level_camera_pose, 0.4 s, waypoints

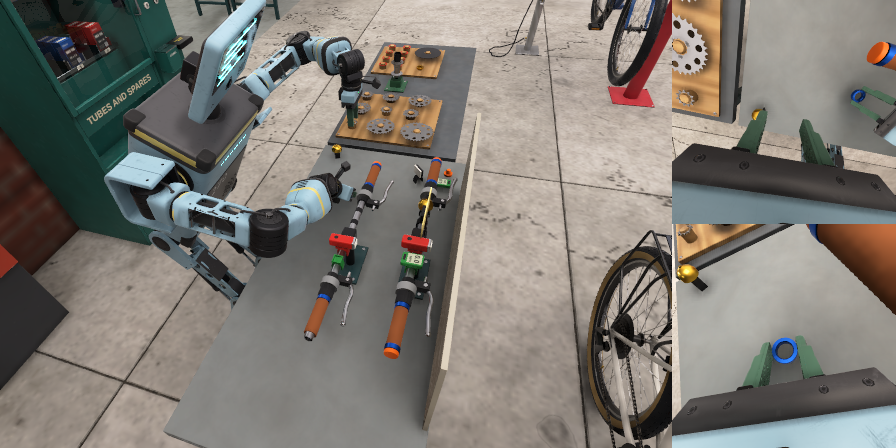R -15 935 1056, 38 70 60, 84 1 -54, 33. L 14 766 1264, 0 100 -1, -29 -1 -96, 46. Base. Camera 987, -5 72 69, 100 6 0
R496734514538570560584501446033 L503691566500600499471499404046 B500500500

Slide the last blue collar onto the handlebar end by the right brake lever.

R485722496538570560580508441000
